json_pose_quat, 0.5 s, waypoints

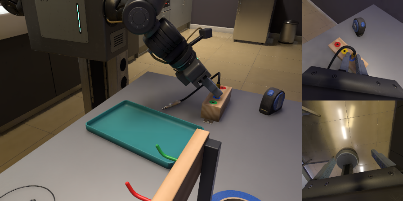R 554 -260 226, 0 0 -100, 0 -100 0, 110. L 240 581 66, -35 63 -69, 88 48 -1, 19. Camera 895 656 370, -82 -33 -47, -38 93 1
{"right": {"position": [0.554, -0.260, 0.226], "rotation": [0.000, 1.000, 0.000, 0.000], "gripper": 0.110}, "left": {"position": [0.240, 0.581, 0.066], "rotation": [0.338, -0.472, -0.790, -0.198], "gripper": 0.019}}

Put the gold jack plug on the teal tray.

{"left": {"position": [0.240, 0.581, 0.073], "rotation": [0.337, -0.472, -0.790, -0.198], "gripper": 0.000}}
